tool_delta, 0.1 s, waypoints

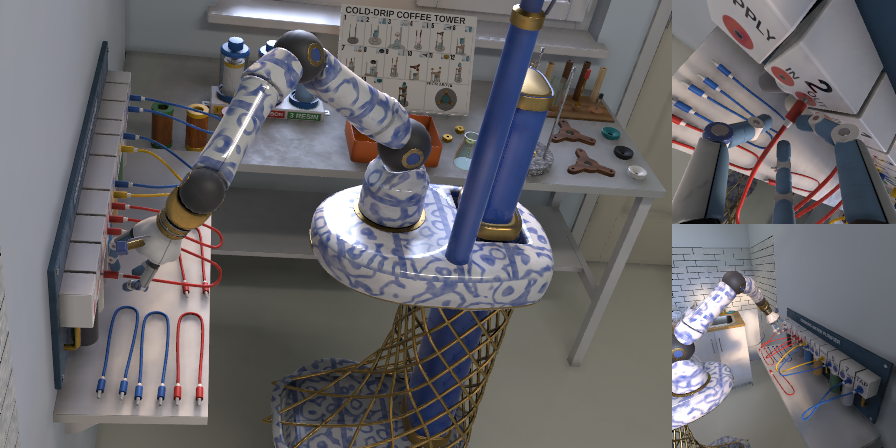R -222 1065 1218, -50 86 10, -25 -24 94, 31, tips 0 -24 147, 20 13 147, -21 11 147. Base. Camera 1253, 9 59 80, 99 -14 0

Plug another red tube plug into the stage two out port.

R502499500494518481501t500499500i501499500m500500500 B500500500
